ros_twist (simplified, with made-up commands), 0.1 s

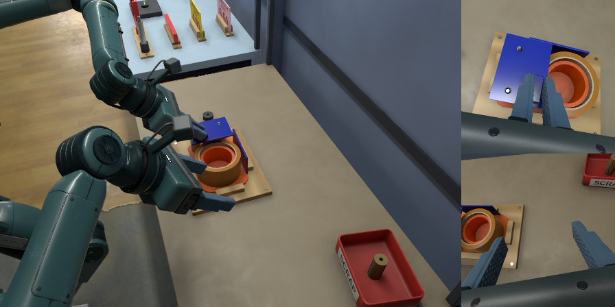R 475 -218 169, 71 16 -69, 22 -98 0, 80. L 506 -3 98, 68 -4 -73, -3 -100 2, 12. Base. Camera 391 -605 617, 21 69 -69, 95 -32 -3

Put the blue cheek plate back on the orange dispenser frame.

right_twist: {linear: {x: 0.000, y: 0.000, z: 0.000}, angular: {x: 0.00, y: 0.00, z: 0.00}}
right_gripper: {position: 0.080}
left_twist: {linear: {x: 0.002, y: -0.001, z: -0.007}, angular: {x: 0.00, y: 0.00, z: 0.00}}
left_gripper: {position: 0.000}
cmd_vel: {linear: {x: 0.000, y: 0.000}, angular: {z: 0.00}}
